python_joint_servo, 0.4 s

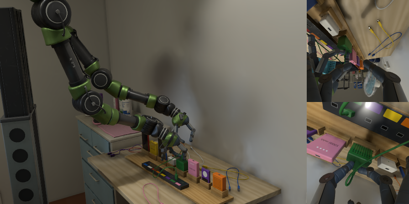R joints -23 11 56 -71 -44 -60, 610 -87 106, 47 9 -88, -66 70 -28, 54, tips 0 -17 147, 12 104 128, -12 5 140. L joints -12 26 44 60 -24 156, 661 -29 170, 7 -63 -78, 99 -4 12, 66, tips 0 21 145, 12 -103 128, -12 -22 146. Torso joints 830. Base. Camera 161 -1550 748, 21 95 -23, 97 -23 -5
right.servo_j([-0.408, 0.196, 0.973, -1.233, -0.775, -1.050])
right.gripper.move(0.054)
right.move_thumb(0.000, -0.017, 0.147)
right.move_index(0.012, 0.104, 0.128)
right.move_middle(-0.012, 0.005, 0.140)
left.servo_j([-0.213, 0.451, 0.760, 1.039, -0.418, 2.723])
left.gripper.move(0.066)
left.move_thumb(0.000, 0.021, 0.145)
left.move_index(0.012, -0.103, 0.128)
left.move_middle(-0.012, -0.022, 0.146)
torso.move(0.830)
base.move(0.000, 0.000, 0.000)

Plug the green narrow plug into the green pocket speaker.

right.servo_j([-0.414, 0.217, 0.912, -1.281, -0.779, -0.989])
right.gripper.move(0.040)
right.move_thumb(0.000, 0.003, 0.138)
right.move_middle(-0.012, -0.014, 0.128)
left.servo_j([-0.213, 0.458, 0.748, 1.046, -0.415, 2.715])
left.gripper.move(0.067)
left.move_index(0.012, -0.104, 0.128)
